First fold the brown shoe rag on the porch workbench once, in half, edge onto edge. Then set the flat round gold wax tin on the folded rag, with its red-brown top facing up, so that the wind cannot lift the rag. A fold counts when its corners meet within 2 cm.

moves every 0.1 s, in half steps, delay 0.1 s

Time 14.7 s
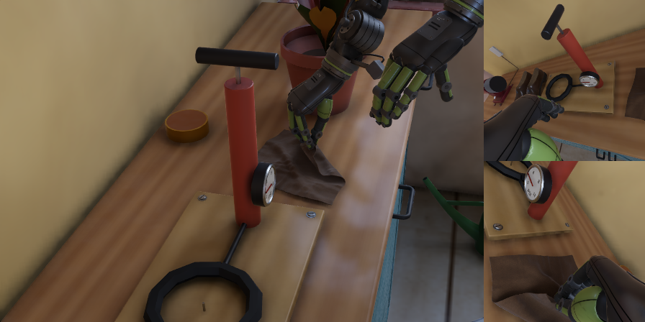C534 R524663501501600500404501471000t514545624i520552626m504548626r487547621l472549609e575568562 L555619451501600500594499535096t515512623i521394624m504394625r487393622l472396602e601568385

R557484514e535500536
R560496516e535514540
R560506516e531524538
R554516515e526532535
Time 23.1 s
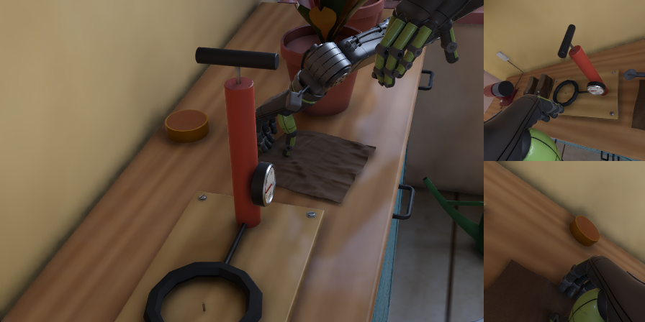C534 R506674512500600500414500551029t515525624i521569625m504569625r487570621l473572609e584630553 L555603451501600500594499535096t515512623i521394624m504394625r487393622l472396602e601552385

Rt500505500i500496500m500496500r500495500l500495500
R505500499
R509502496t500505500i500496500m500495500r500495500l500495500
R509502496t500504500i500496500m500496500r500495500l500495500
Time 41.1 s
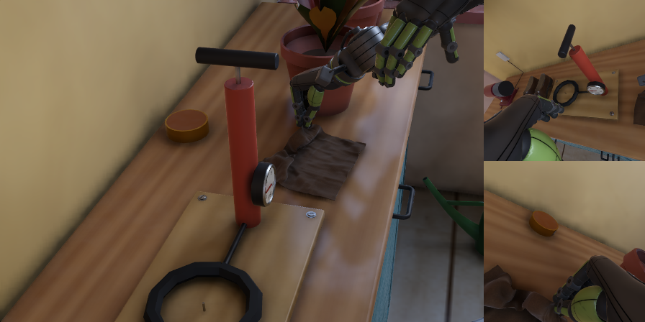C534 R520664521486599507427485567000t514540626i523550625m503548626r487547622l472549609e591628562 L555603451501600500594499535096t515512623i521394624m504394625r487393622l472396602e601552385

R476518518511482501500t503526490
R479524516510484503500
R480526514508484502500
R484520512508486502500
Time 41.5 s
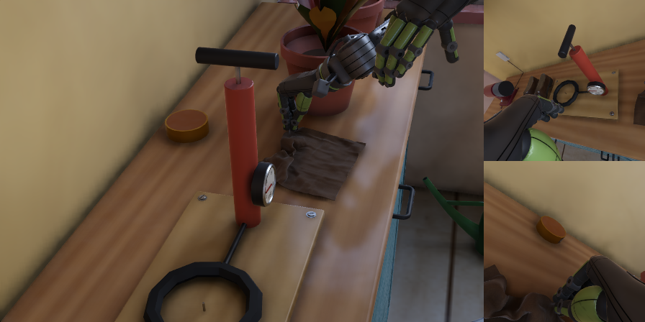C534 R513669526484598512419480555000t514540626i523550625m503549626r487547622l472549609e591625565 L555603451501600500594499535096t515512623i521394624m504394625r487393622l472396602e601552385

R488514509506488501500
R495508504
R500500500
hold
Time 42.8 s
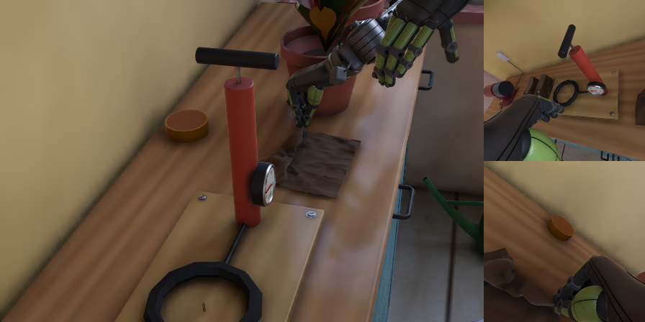C534 R523665524492600505411490544000t514540626i523550625m503549626r487547622l472549609e595618573 L555603451501600500594499535096t515512623i521394624m504394625r487393622l472396602e601553385

R550500485495498493500
R548506484497498494500
R543510485499498495500e508496507
R537514487499498495500
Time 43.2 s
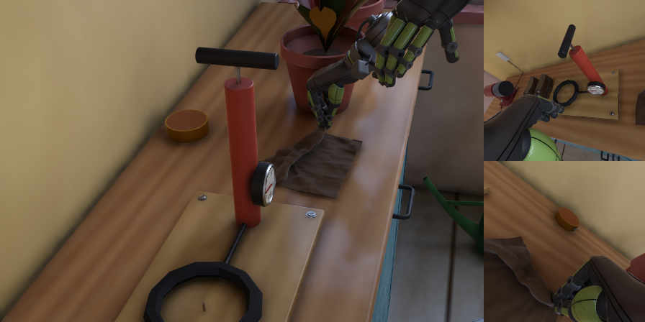C534 R533666521497600501410496542000t514540626i523550625m503549626r487547622l472549609e598617575 L555603451501600500594499535096t515512623i521394624m504394625r487393622l472396602e601552385

R531516490
R526516492498500496500
R515508495
R505500499
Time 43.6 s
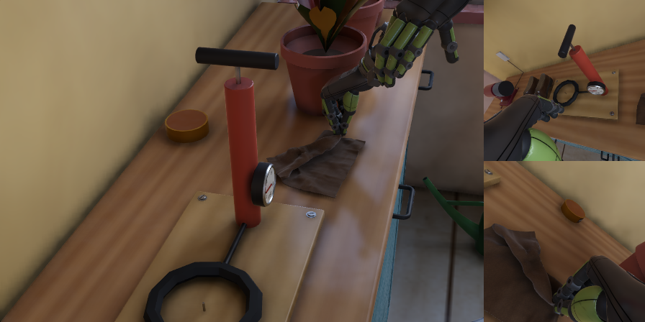C534 R539669519499600500409499542000t514540626i523550625m503549626r487547622l472549609e599618576 L555603451501600500594499535096t515512623i521394624m504394625r487393622l472396602e601552385

R503498499
hold
Rm502493496
Rt502516494i498495498m501500498r500506501l499506501
Rt501497499i499510501m500514501r500513501l498515501
Rt501483499i499519501m500518501r500521500l500520500
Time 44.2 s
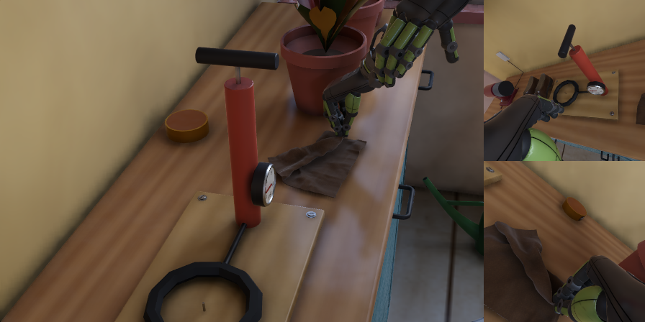C534 R539670519500600500409500542000t514540626i522550626m504551626r487550622l472552610e599618576 L555603451501600500594499535096t515512623i521394624m504394625r487393622l472396602e601552385

Rt502481499i499521500m501521500
Ri499516499m501511499r501508499
Rt500494499i500507498r500505499l501506499
Rt500499500i500502499m500500499
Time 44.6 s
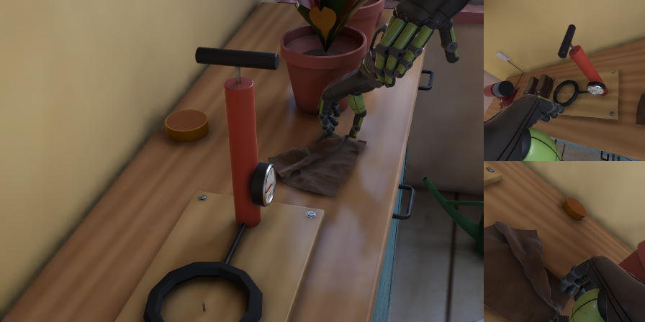C534 R539670519500600500409500542034t515522624i521571626m504572626r488568622l472570610e599618576 L555603451501600500594499535096t515512623i521394624m504394625r487393622l472396602e601552385

Rr500503500
Rl500501500
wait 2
R503504499 L510496483
R506510497 L518494464
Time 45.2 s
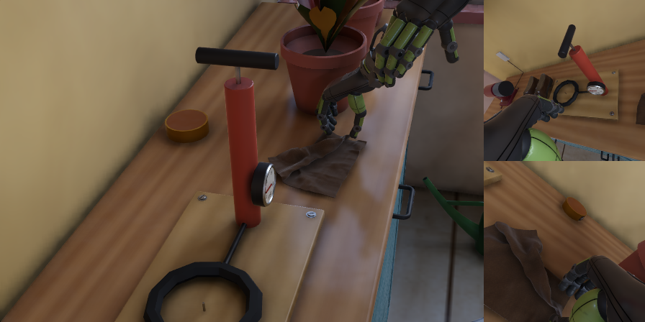C534 R539670519500600500409500542034t515522625i521572625m504571625r488572621l472574609e599618576 L555603451501600500594499535096t515512623i521394624m504394625r487393622l472396602e601552385

R518508492 L523492451
R530500487 L525492448
R537496484 L525492448
R537498484 L525492448
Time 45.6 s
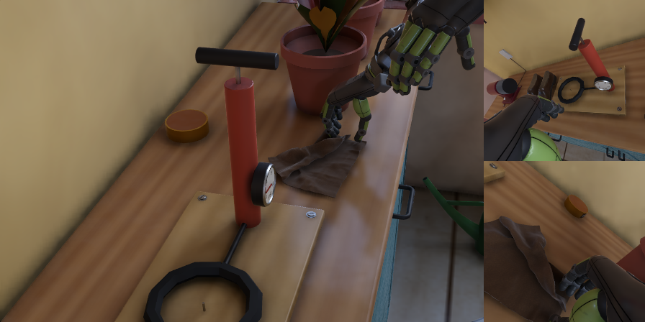C534 R542671517500600500409500542034t515522625i521572625m504571625r488572621l472574609e600619575 L559602442501600500594499535096t515512623i521394624m504394625r487393622l472396602e605553375

R537498484 L525492448
R537496484 L525492448e536498454
R531490481501498503500 L524492447e537498455
R525480477502496504500 L524492447e538502457
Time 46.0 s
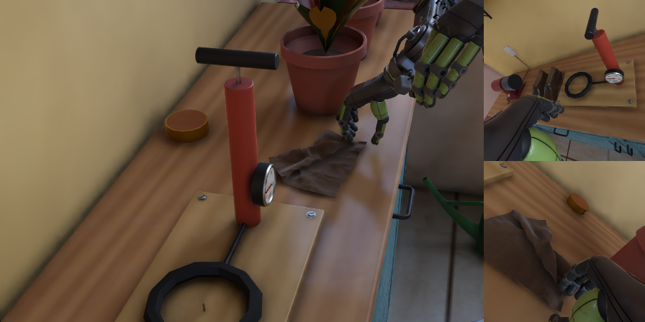C534 R551671513499600500409500542034t515522625i521572625m504571625r488572621l472574609e602622574 L565600429501600500594499535096t515512623i521394624m504394625r487393622l472396602e615553362

R508464470504494509500 L521494455
R487452467506492513500 L517494466
R458460473504496509500 L511496481
R432476482501502503500e462508467
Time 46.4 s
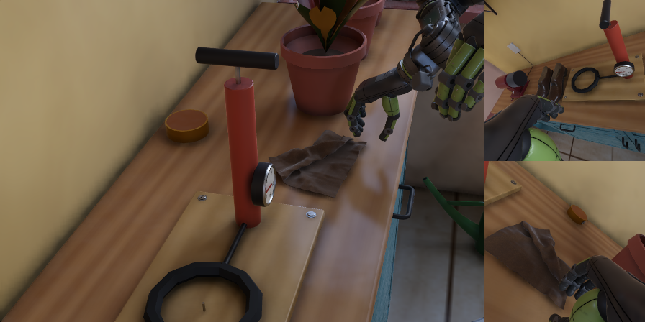C534 R550663507492600503408492537034t515522625i521572625m504571625r488572621l472574609e598626569 L568599420501600500594499535096t515512623i521394624m504394625r487393622l472396602e620554356

R416492489499506497500e458506465
R409502494499508495500e462508462
R408504496497510494500e463508460
R409502494496510495500e462504458
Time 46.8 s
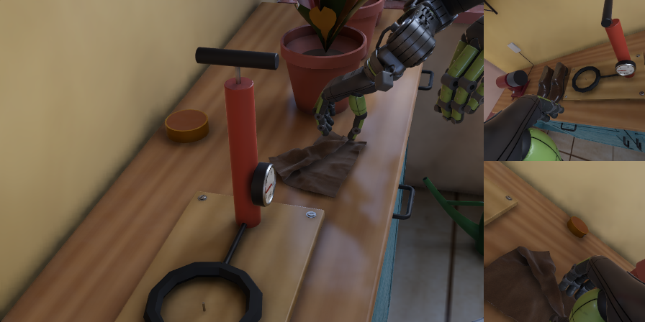C534 R533662505495600503409494541034t515522625i521572625m504571625r488572621l472574609e591628563 L568599420501600500594499535096t515512623i521394624m504394625r487393622l472396602e620554356

R412502496498508496500
R420502496499508497500
R440502496498506499500 L503498499
R463500497498504499500
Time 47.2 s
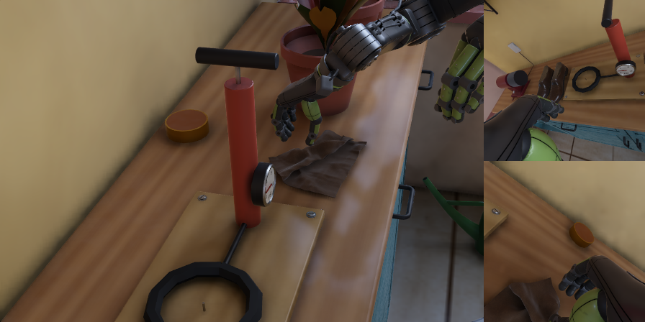C534 R514663504500600501412499548034t515522625i521572625m504571625r488572621l472574609e583628553 L568599420501600500594499535096t515512623i521394624m504394625r487393622l472396602e620554356

R484498500
hold
hold
hold
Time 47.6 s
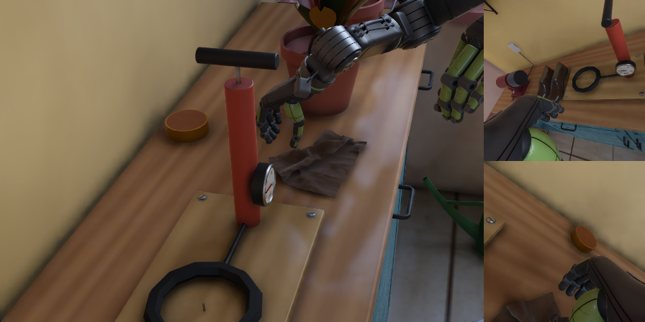C534 R509664504501600500413500549034t515522625i521572625m504571625r488572621l472574609e580628550 L568599420501600500594499535096t515512623i521394624m504394625r487393622l472396602e620554356

hold
hold
L504498498
hold
R503498499
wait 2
R502500501t500506500i500496500m500495500r500495500l500495500 L504498498
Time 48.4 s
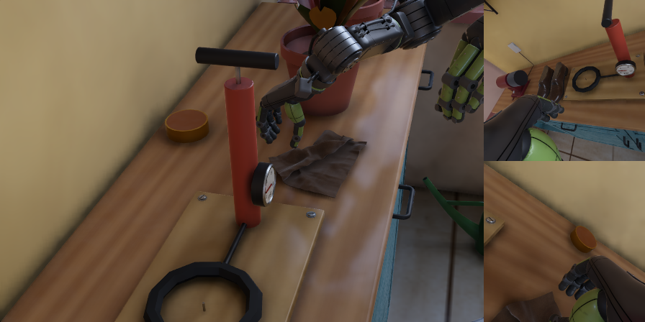C534 R509664504500600500413500549034t515522625i521572625m504571625r488572621l472574609e580628550 L568599420501600500594499535096t515512623i521394624m504394625r487393622l472396602e621554356

R502504501
R501506503t500506500i500496500m500495500r500495500l500495500
R501508503i500496500m500497500r500497500l500497500
R501508503t500503499i500499500m500499500
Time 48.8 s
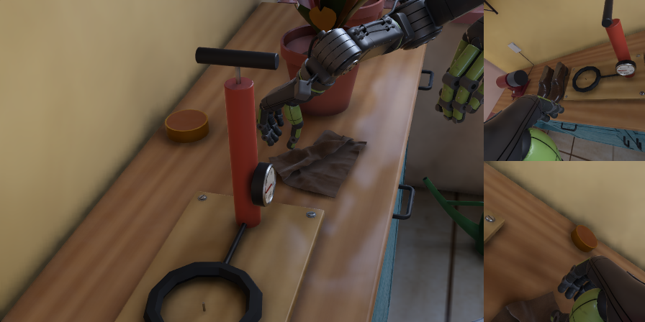C534 R508665505500600500413500549023t515528625i521567625m504566625r488566621l472568609e581628550 L569599419501600500594499535096t515512623i521394624m504394625r487393622l472396602e621554356

R501508503t501509497i500496499m500498499
R500508500499500502500t500503499i500499500m500499500
R500508500t500505499i500497500m500498500
R501508503t500507498i500496499m500498499
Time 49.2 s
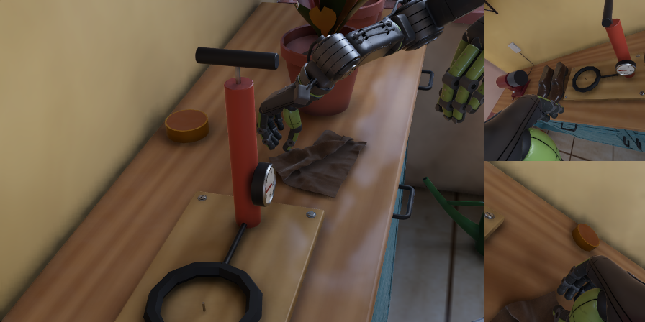C534 R508668505500600500413500549015t516534623i521564625m504564625r488565621l472567609e581629550 L568599419501600500594499535096t515512623i521394624m504394625r487393622l472396602e621554356

R502508501t500495501i500500501m500501500
R502508501i500502501
R502508501
R502510501
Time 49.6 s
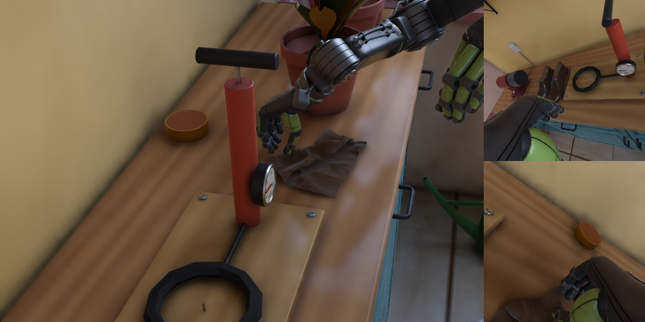C534 R508670506500600500413500549018t515531624i521564626m504564625r488565621l472567609e582630550 L568599419501600500594499535096t515512623i521394624m504394625r487393622l472396602e621554356

R503510499
R503508499
R501508498
R501508498
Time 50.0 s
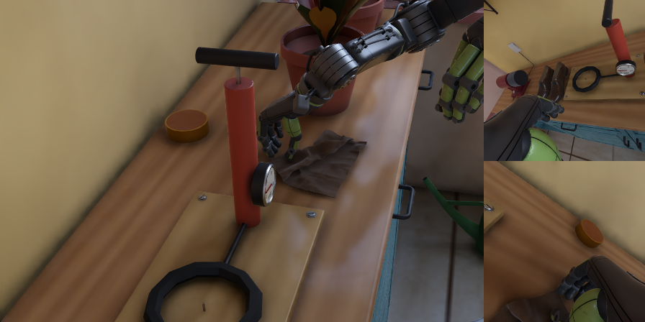C534 R508673506500600500413500549020t515530624i521564626m504565625r488565621l472567609e583630550 L568599419501600500594499535096t515512623i521394624m504394625r487393622l472396602e621554356

R503508499
R503508499
R503510499
R505514499
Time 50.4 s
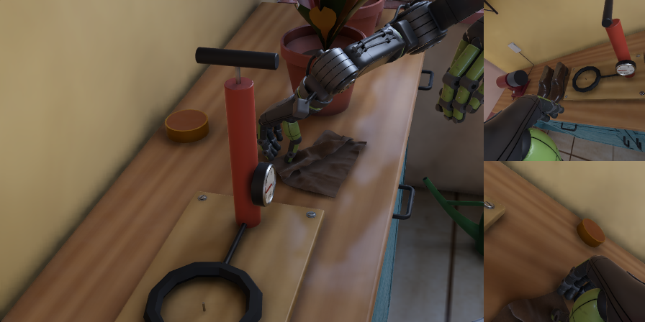C534 R507674506499600500413499549020t515529624i521564625m504565625r488565621l472567609e583631550 L569599419501600500594499535096t515512623i521394624m504394625r487393622l472396602e621554356

R503498499500500500500
Rt500500501
hold
hold
